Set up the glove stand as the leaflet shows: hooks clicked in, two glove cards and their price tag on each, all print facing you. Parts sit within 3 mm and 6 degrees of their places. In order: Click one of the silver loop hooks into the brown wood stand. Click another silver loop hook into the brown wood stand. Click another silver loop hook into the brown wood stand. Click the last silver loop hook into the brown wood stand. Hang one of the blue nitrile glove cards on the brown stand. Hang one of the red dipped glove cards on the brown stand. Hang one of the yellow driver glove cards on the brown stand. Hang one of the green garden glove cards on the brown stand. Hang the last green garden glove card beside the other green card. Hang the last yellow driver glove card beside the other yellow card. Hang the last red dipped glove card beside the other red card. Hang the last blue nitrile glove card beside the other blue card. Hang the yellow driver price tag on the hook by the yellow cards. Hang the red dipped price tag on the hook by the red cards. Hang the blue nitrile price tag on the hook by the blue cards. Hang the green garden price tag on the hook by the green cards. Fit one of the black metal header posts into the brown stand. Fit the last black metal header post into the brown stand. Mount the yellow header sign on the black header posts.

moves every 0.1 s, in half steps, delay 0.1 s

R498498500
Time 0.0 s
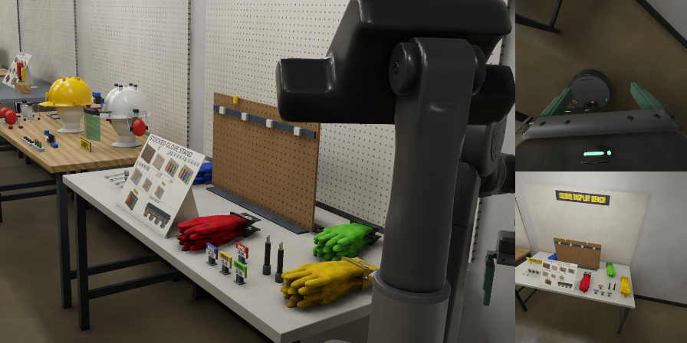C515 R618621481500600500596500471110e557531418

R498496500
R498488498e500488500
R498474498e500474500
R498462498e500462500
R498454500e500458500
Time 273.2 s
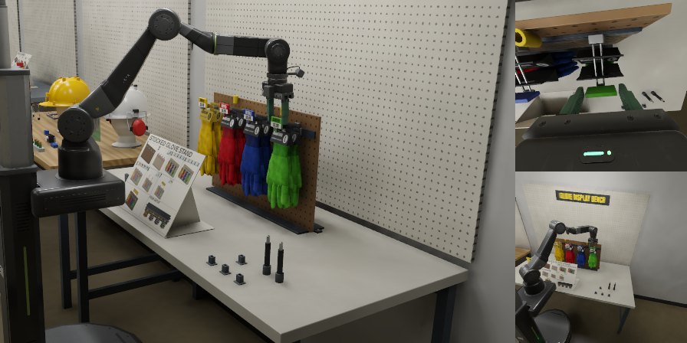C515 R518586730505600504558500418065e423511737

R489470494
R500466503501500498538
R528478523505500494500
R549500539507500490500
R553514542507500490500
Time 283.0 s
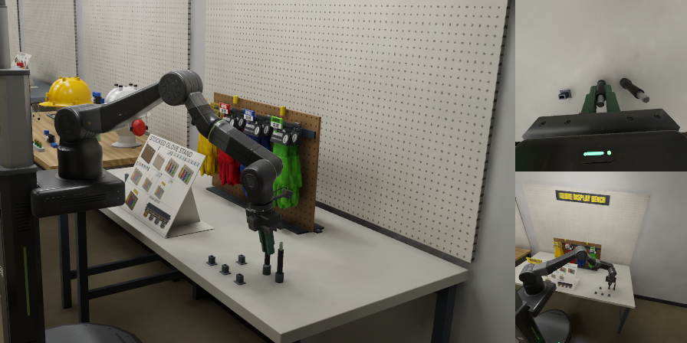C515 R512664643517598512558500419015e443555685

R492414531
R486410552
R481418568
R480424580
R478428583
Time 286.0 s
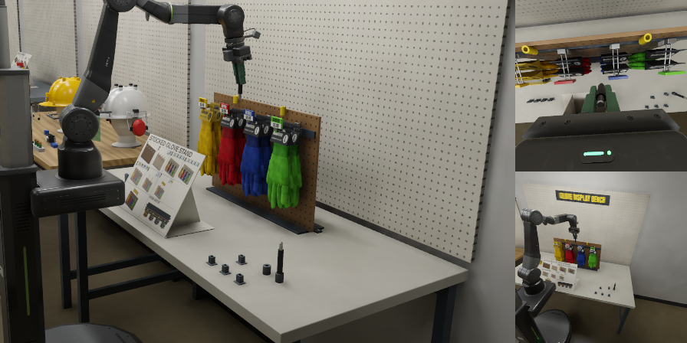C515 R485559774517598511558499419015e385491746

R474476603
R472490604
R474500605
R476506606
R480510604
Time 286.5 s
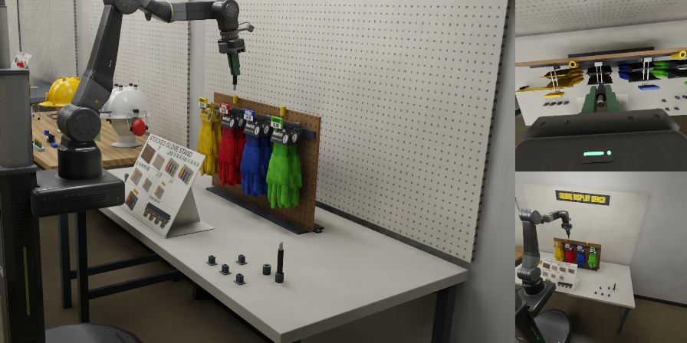C515 R479555802517598511558499419015e385492754

R489514592
R498516576
R507516550
R514514528
R510508510
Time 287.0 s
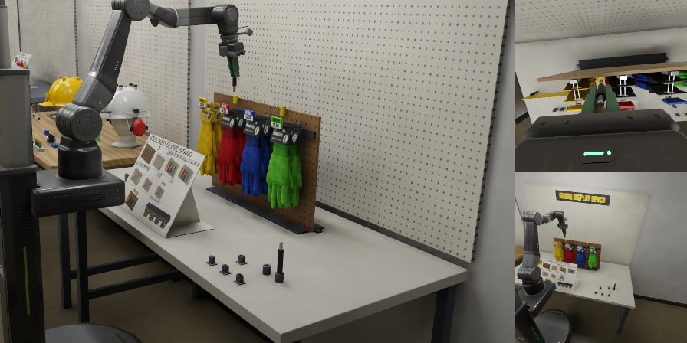C515 R479560823517598511558499419015e390497766

R503502502
hold
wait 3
R498498496
R499500494
hold
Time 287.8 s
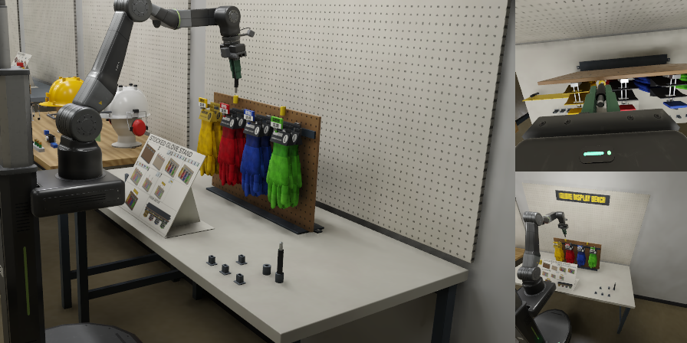C515 R480561823517598512558500419015e392498767

hold
R498498499
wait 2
R498502499
R498504499
R497506498502500501500
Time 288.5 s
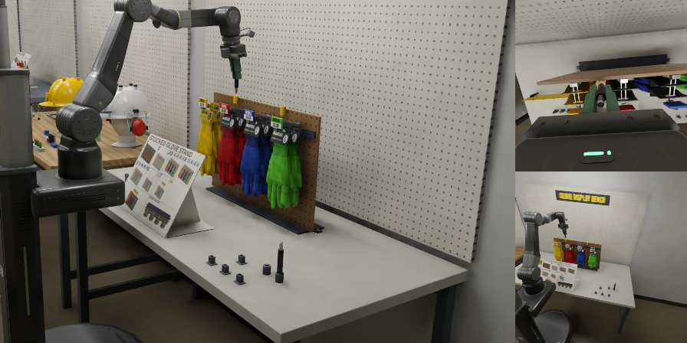C515 R480561823517598512558500419015e392498767

R497506498
R498506496
R500508497
R498510499
R498510499
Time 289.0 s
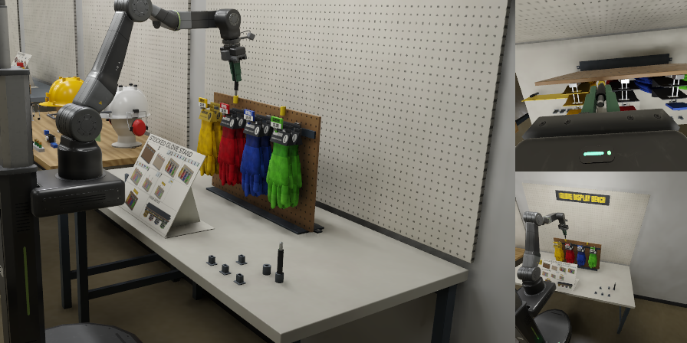C515 R480564823517598512558501419015e392498767

R498508499
R498508499
R498510499
R498510499
R498510499
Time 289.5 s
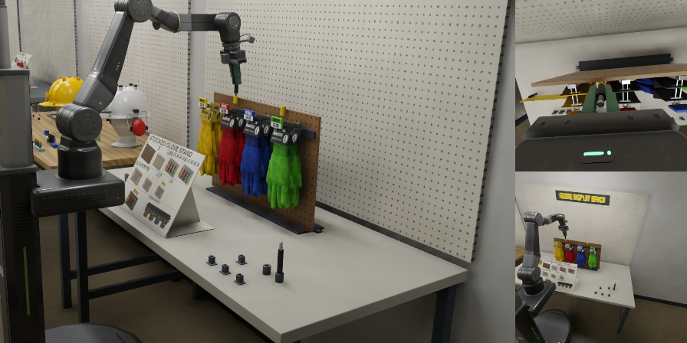C515 R480567823517598512558500419015e392498767

R498508499
R498508499
R498506499
R498504499
hold
hold
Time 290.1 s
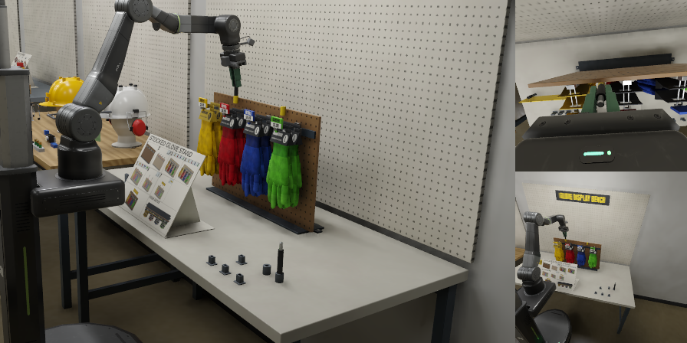C515 R480569823517598512558500419015e392499768

R498498499
hold
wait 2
R498498499501500498523
hold
R498498499500500500500
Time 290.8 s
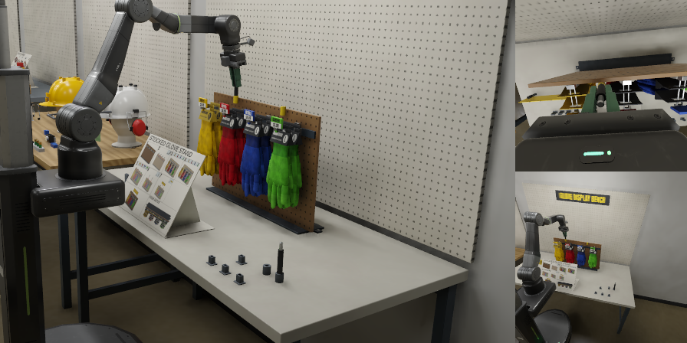C515 R480569823517598512558500419015e392499768

hold
hold
hold
R492498494
R479498482
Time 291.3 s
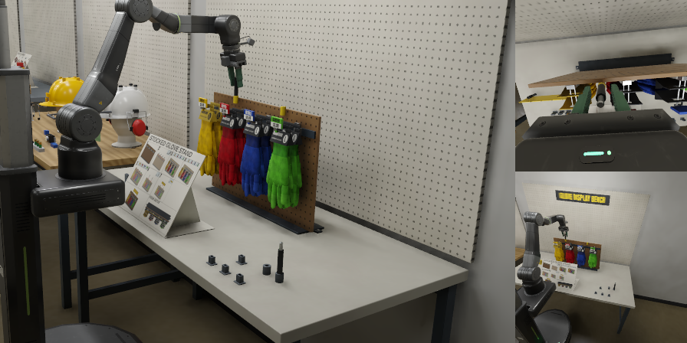C515 R480569823517598512558500419038e392499768

R467498461
R471500429501500498500
R483504402502500497500
R495508389502500497500
R501510388502500497500
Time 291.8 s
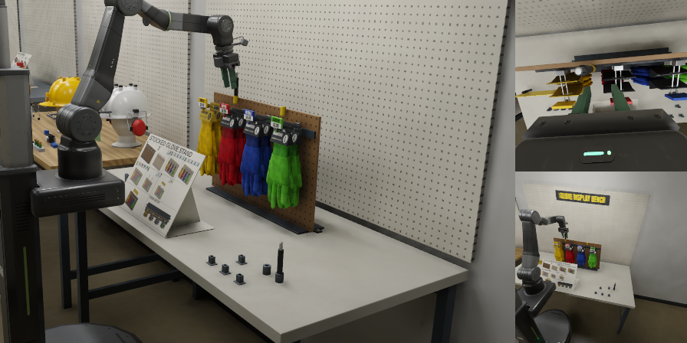C515 R474569810518597513558500419038e384493758

R505512389502500497500
R508516389504500495500
R514518388502500494500
R515522389501500496500
R518526392502500497500
